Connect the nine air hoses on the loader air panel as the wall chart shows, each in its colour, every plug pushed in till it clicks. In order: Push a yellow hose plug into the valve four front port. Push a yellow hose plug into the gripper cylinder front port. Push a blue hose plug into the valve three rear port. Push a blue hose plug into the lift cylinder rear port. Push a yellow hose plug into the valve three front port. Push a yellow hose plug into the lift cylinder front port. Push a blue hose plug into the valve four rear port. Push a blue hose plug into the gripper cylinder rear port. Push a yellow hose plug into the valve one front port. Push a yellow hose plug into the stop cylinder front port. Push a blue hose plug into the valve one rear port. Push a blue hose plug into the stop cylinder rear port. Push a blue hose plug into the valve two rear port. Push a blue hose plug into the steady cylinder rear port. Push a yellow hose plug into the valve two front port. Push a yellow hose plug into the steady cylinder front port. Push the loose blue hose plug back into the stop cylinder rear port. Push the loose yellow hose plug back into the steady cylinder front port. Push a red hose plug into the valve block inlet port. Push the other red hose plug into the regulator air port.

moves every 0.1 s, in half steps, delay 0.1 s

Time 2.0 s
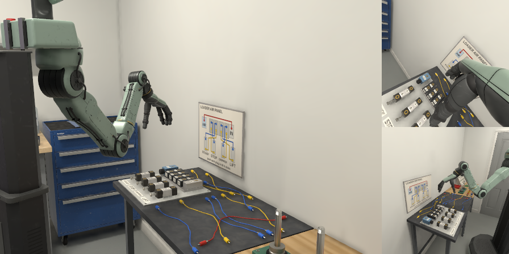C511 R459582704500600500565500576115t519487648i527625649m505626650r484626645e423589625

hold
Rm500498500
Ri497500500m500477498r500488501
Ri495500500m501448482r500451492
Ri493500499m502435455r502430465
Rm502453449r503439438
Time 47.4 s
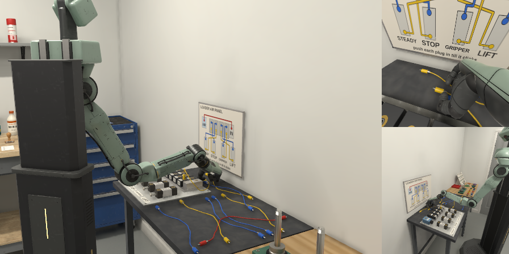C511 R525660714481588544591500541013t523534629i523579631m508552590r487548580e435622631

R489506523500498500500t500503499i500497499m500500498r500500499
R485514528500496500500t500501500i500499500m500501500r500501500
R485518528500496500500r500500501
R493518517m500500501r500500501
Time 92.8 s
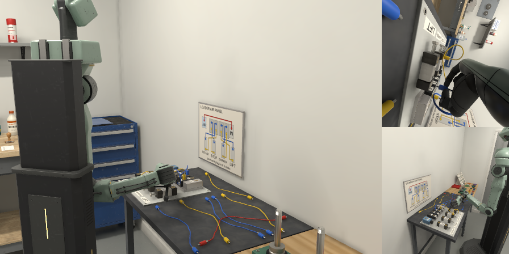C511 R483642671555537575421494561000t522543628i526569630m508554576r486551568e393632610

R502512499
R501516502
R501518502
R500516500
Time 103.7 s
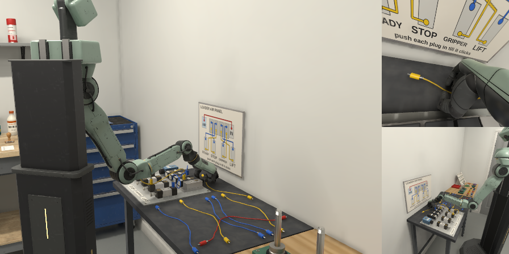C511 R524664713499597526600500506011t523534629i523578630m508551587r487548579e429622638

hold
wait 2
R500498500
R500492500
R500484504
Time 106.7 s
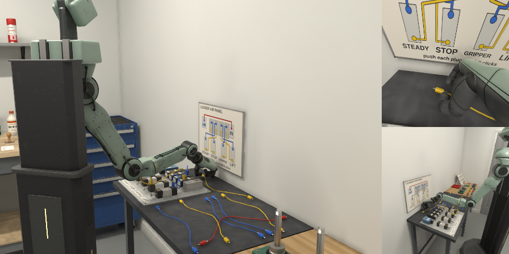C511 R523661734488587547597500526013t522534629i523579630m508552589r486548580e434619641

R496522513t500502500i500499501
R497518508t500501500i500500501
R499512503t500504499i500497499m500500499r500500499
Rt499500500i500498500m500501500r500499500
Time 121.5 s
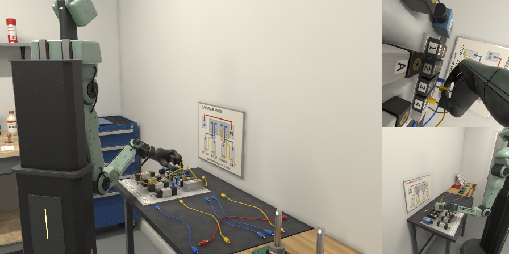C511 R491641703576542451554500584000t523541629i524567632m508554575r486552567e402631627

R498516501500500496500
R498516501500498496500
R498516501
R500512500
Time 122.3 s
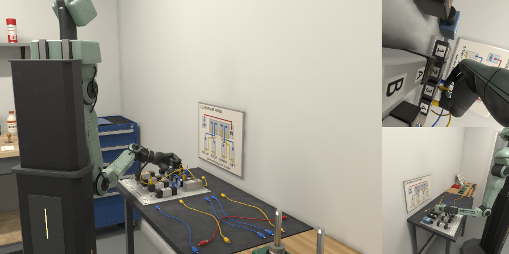C511 R491645704578540452553498585000t522541629i524567631m508554575r486552568e401631625

Rt503516492i503485491m500500501
R501510497t503520489i504481488
R501516497t504520489
R500524496t504521489i504479487
R500528496
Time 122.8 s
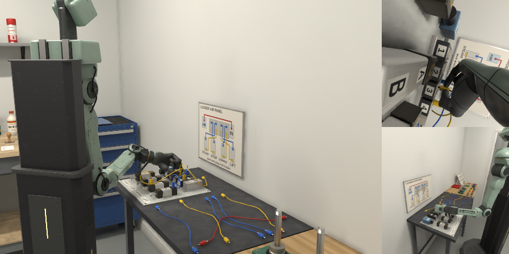C511 R491646704578539452553498585000t522542628i525568631m508554576r486552568e401631625

R500528496t504520489
R500518496
R500510496
R500504496
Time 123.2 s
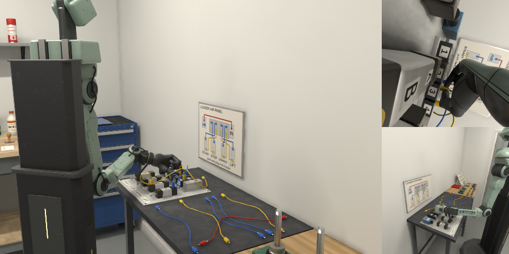C511 R491647703578539452553497585000t521542628i524568632m508554576r486552568e401631625

hold
R500504496
hold
hold
R500500500500500500500
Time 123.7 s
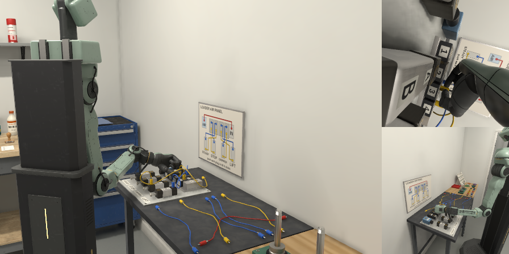C511 R491647704578540452553498585000t522542629i524567632m508554576r486552568e401631625

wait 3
Rt502513494i503487493
Rt500502499i500497499
Rt500499500i499500500
Ri499501500
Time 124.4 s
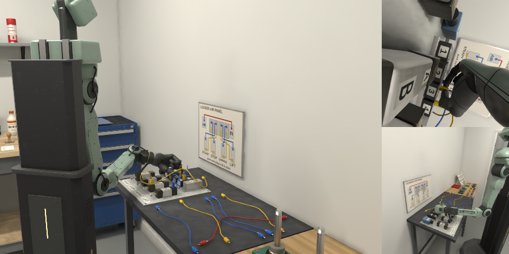C511 R491647704578540452553498585001t522541629i524568632m508554576r486552568e401631625

Rt500499500i500501500
Rt500499500i500501500
Rt500496500i499504500
Rt500491501i498510498m500499505r500498505
Rt500491501i498512498m500498509r500497508
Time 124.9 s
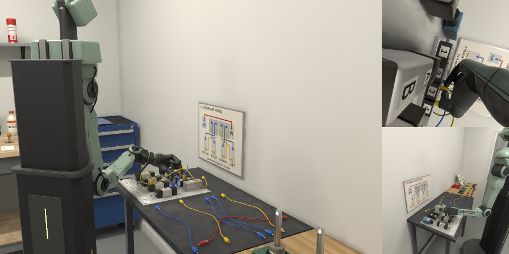C511 R491647703578540452553498585008t522537629i524573632m508554577r486551569e401631625

Rt500496500i499507499m500498509r500497508
Rt500501499i500501500m500500507r500499506
Rm500501505r500500504
Ri500498500r500500503
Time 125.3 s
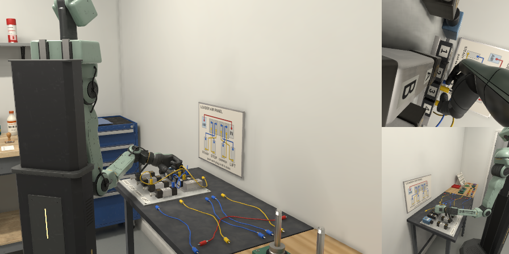C511 R491647703578540452553498585014t522533629i523580631m508552587r486549577e401631625

hold
Rm500500501
R497500499
R494496501500502500500
R488488506
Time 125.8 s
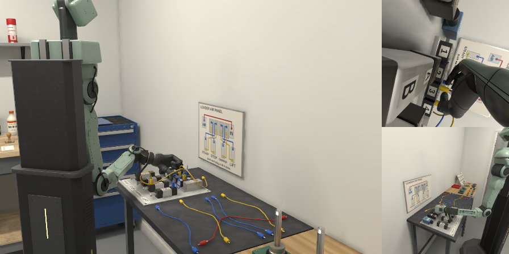C511 R491647703578540452553498585013t522534629i523579631m508553589r487549579e401631625

R485474510
R485458510
R494442510505500502500
R509428509520504508500
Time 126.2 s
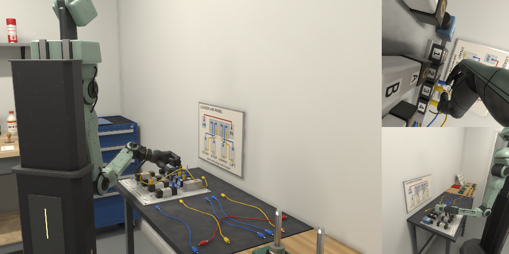C511 R488640705578540452554498584013t522534629i523579631m508553589r487549579e401631627

R528422511537506515500
R548422516557506520500
R565428521571508524500
R570440523574510530500
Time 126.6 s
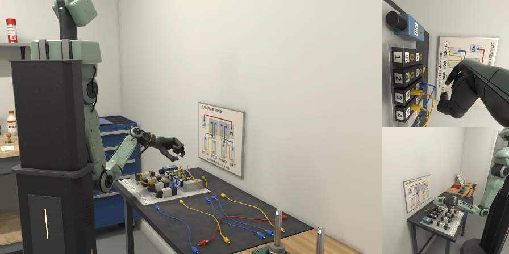C511 R495624709569564467559476577013t522534629i523579631m508553589r487549579e408629634

R569464521571508533500
R566500520565508539500
R562536520557508545500
R556566518550510551500
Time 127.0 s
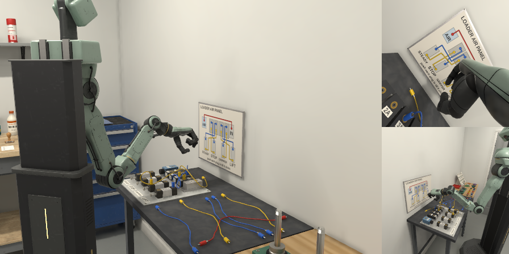C511 R509621716545589503574461555013t522534629i523579631m508553589r487549579e419626637

R554586517547514557500
R551592517544516560500
R546590515539516559500
R537586510532514549500
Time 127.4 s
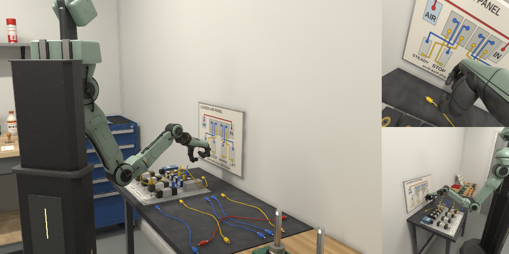C511 R520639721505594533592482535013t522534629i523579631m508553589r487549579e430622637

R526582507523512536500
R511572503512508519500
R503560501504504507500
R498542501
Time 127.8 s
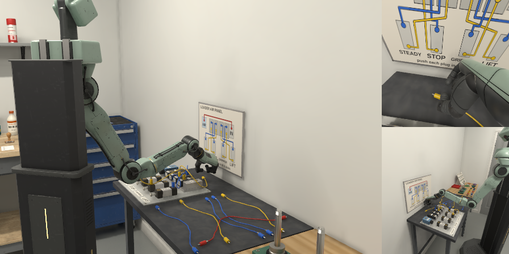C511 R524655723487587547596500527013t522534629i523579631m508553589r487549579e434621636

R497526499
R497514499
hold
hold
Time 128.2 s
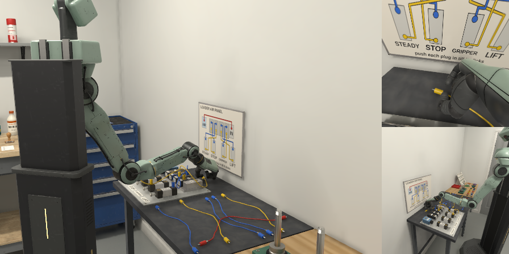C511 R524659723487587547596500527013t522534629i523579631m508553589r487549579e433622636

hold
R495506507
R493512513
R494518514
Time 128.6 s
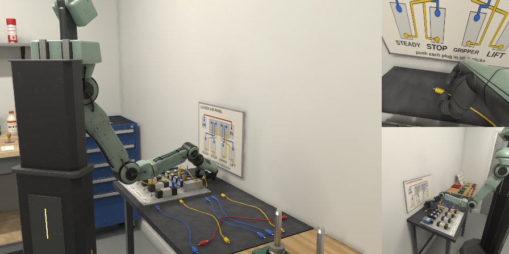C511 R523661725487588546596500527013t522534629i523579631m508553589r487549579e432622636

R496522513t500501500i500498500
R495520507
R499512503t501506498i501494498m500500498r500500498
R500506500t500502500i500498500m500500501r500500501
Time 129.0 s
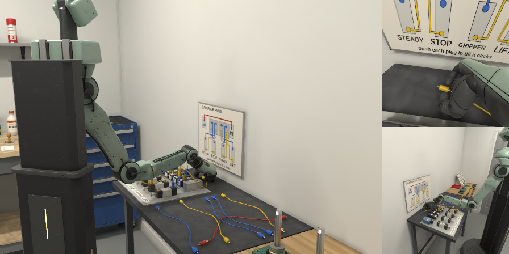C511 R522664727487587547596500527010t522535628i523576630m508553589r487549579e432621637

Rt500503499i501497498m500500499r500500499
R500504500t500506498i501493497m500500497r500500497
Rt501512496i502488495
Rt501512496i502489496m500500496r500500496
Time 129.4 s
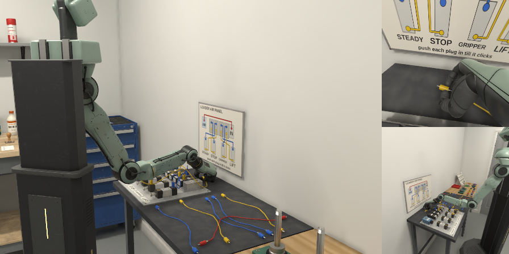C511 R522665727487588547596500527000t523541626i525570628m508553586r487549576e432621637

Rt500509497m500500496r500500497
Rt500509496m500500496r500500497
R500498500t501510496i502491496m500500496r500501497
R500488500t501511495i502488495m500500496r500501497
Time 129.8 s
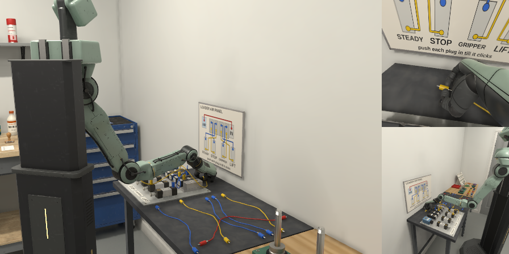C511 R522665727487588547596500527000t523543627i525570629m508553581r487549572e432621637

R500470500t501510496i502489496m500500496r500501497
R500454500t500506498i500493498m500500497r500501497
R500454500t500504499i500495498m500501497r500501497
R500466500r500501498
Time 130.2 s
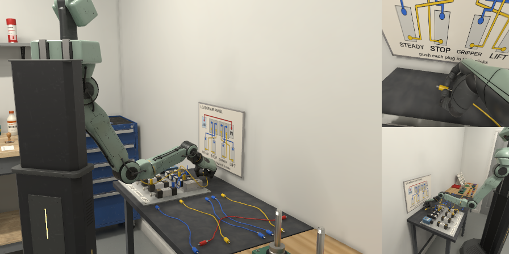C511 R522656726487588547596500527000t522542628i525569630m508553577r486550569e433621637

R500478500t501505498r500501499
Rt501507497i501494497
hold
hold
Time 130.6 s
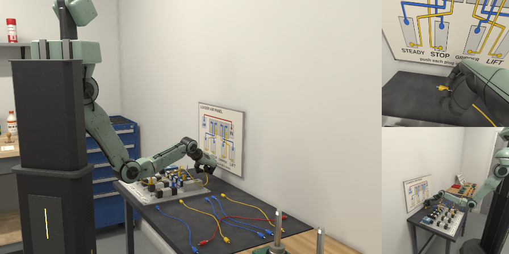C511 R522654726487588547596500527000t522542628i525569630m508554576r486551568e433621638

R495486496500492496500
R490470489499484489500
R484448481497474481500
R478428475497462472500i501493497
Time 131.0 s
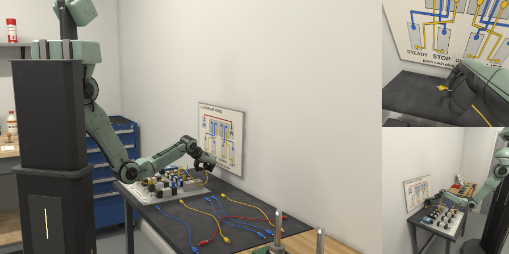C511 R521649725489589545594494535000t522542628i525569630m508554576r486551568e432622636

R474412471494454462500t501509496i501492496
R470406468493448456500t502510495i502491495
R468404464493446452500t502512495i502489494
R468408463492446450500t502513494i502488493
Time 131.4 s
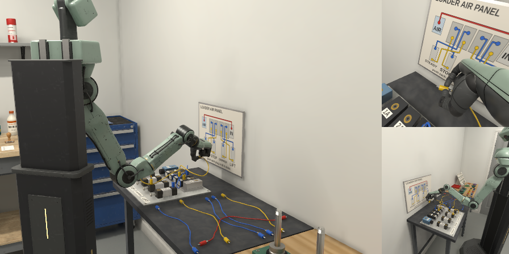C511 R514627717505592538565468569000t523542628i525569630m508554576r486551568e430624631

R458426454490448449500t502514493i502487492
R449446445490450449500
R440468436490450449500
R434486428488452450500
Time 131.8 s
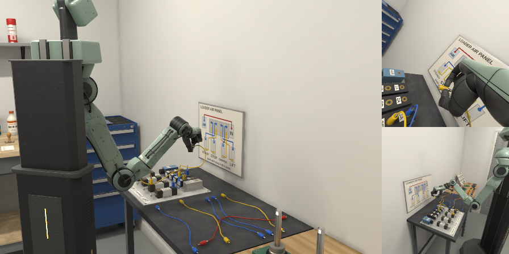C511 R504614705528588537517457589000t523543628i524569630m508554576r486551568e426627625

R430496424486456451500
R428500420488458450500
R428504420489458452500
R429508422489458452500
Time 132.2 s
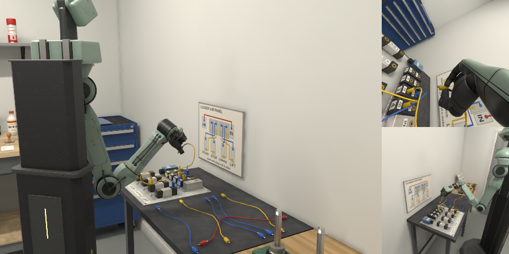C511 R489613687549576543472467590000t523543628i524569630m508554576r486551568e411631615

R433518426491460455500
R438530431492464462500
R443542437494466467500
R448550441498468470500
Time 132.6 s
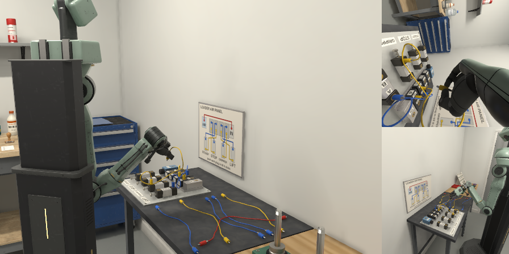C511 R477617674557563553443484581000t523543628i524569630m508554576r486551568e398632610

R456556448502474477500
R466558459504480482500
R477560473503488489500
R486562487
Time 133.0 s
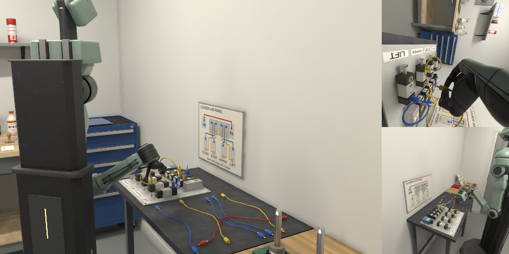C511 R467630663557550566427494568000t523543628i524569630m508554576r486551568e380631610

R495560494500498500500
R498552496
R500538500
R500524500t501512495i502488494
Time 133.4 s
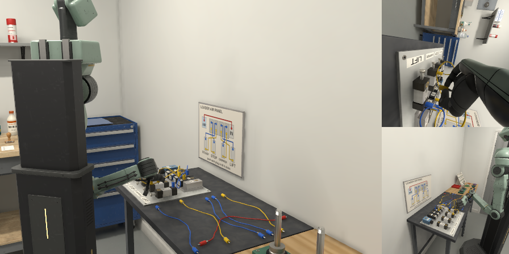C511 R467641663556549567426493567000t523543628i524569630m508554576r486551568e376631611

R499512498497500499500t501510495i502489494
Rt501506498i501493497m500501499r500501499
hold
hold
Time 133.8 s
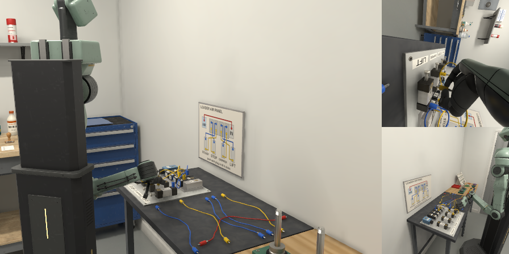C511 R467643663556550566426494567000t523542628i524569630m508554575r486552567e376631611

R501506502501502502500
R501512502502502504500
R500516500
R502518499
